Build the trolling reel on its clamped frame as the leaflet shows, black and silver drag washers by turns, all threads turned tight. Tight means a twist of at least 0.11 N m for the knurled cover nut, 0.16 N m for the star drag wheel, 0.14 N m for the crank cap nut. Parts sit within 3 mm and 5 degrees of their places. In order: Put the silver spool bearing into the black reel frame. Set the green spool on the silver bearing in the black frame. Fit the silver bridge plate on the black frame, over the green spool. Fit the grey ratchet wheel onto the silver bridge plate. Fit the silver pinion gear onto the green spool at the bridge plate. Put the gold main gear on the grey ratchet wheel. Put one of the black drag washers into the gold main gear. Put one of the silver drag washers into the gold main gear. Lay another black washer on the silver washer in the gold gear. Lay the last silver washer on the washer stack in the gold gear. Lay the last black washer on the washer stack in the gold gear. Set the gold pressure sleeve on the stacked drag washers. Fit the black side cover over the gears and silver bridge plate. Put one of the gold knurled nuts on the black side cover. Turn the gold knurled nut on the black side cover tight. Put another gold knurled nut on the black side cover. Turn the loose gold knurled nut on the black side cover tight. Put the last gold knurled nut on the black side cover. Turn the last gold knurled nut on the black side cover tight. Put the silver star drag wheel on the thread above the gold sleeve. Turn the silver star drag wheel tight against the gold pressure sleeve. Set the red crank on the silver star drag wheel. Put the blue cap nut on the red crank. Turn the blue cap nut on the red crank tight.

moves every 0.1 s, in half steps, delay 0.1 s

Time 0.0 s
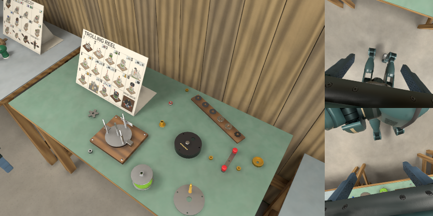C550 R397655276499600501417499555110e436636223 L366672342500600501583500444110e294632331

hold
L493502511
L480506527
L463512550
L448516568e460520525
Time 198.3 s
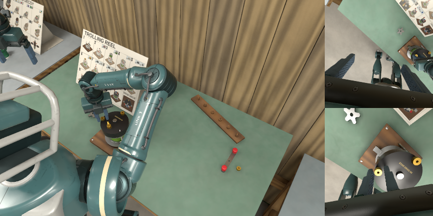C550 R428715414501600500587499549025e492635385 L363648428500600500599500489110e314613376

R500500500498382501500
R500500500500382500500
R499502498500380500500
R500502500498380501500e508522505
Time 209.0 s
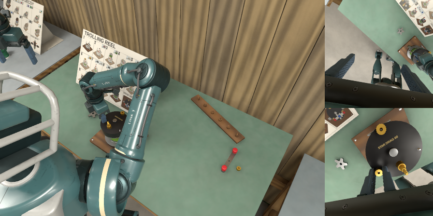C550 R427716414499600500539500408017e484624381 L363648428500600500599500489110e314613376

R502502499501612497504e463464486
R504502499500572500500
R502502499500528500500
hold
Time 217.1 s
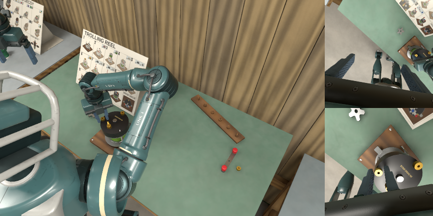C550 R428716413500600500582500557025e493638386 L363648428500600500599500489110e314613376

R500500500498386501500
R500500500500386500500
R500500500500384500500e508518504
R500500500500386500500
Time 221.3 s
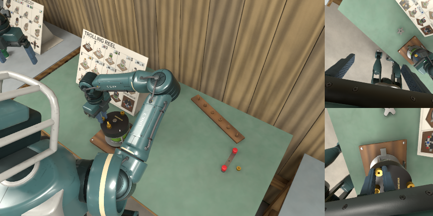C550 R428716414499600500568500574017e493638385 L363648428500600500599500489110e314613376

R502500499501618497500
R502502499502620499500
R500500500500500500500
hold
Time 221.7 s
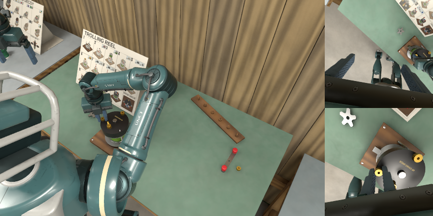C550 R428716414500600500600500504017e492636385 L363648428500600500599500489110e314613376

hold
hold
hold
R500500500500508500500
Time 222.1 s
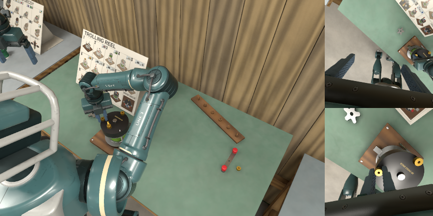C550 R428716413500600500596500529017e492637385 L363648428500600500599500489110e314613376

R501500502500548500500e492484496
R501500502500594500500
R501500502502616499500
R500500500501622497500
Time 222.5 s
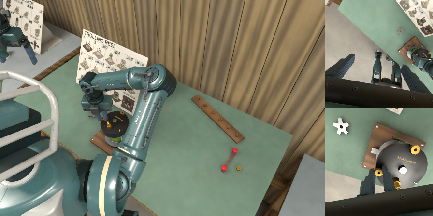C550 R428716414499600500596501473017e490633384 L363648428500600500599500489110e314613376

R502500499499620498500e477468489
R500500500500616500500
R500500500500574500500
R500500500500528500500
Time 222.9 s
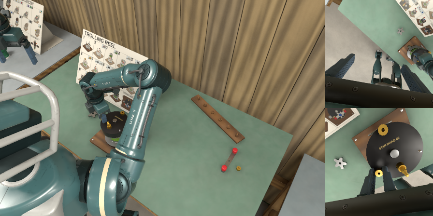C550 R428716414499600500553500415017e486627382 L363648428500600500599500489110e314613376

hold
hold
R500500500500500500513
hold
hold
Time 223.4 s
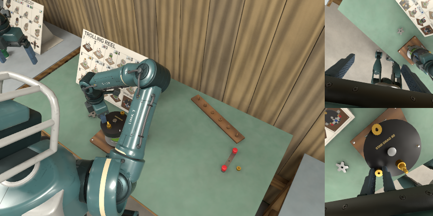C550 R428716414499600500551500414022e486627382 L363648428500600500599500489110e314613376

hold
R500494500
R502472499
R508448499
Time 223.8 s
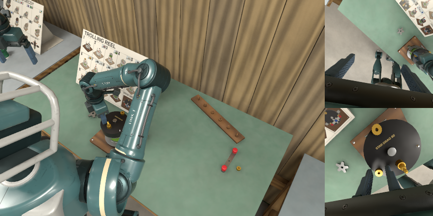C550 R428715414499600500551500414030e487626381 L363648428500600500599500489110e314613376

R527434499500494500500
R552432496500488500500
R584446486500482500500
R610466479500476500500
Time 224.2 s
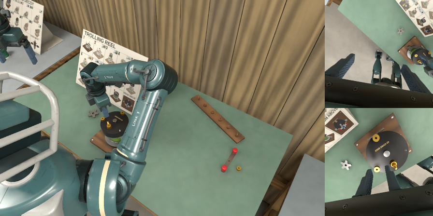C550 R435702413499600500556500417030e498623373 L363648428500600500599500489110e314613376

R622488473499472498500
R624504467499468498500
R623514464497466499500e600562425
R622520462498464501500e598582419
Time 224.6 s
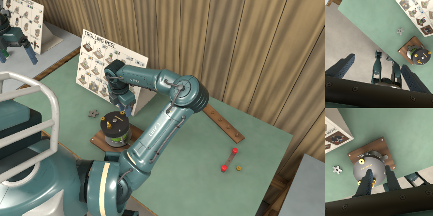C550 R461700407499600500573501431030e519631358 L363648428500600500599500489110e314613376

R624526461499462498500e587588413
R623528459499460498500e570584406
R621530458499458498500e555590405
R619532459499458498500
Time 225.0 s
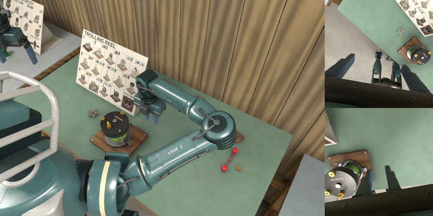C550 R487705399499600500589501454030e535650338 L363648428500600500599500489110e314613376

R620536456499458498500
R620536456499458498500
R618538457499460498500
R620540456499460498500
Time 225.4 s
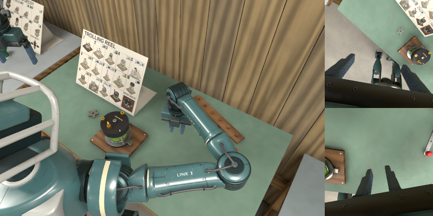C550 R511712390499600500599501483030e539667319 L363648428500600500599500489110e314613376

R618540457499460498500
R617540459499462498500
R617544459499464498500
R617546459499464498500
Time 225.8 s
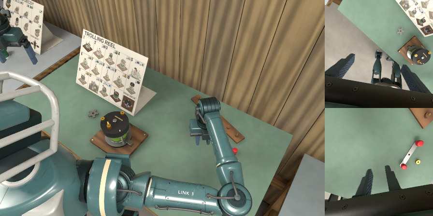C550 R536721382499600500599501511030e538676306 L363648428500600500599500489110e314613376

R617550459499466498500
R614554463499470498500
R601558467499476498500e499502498
R581556477499482498500e499504504
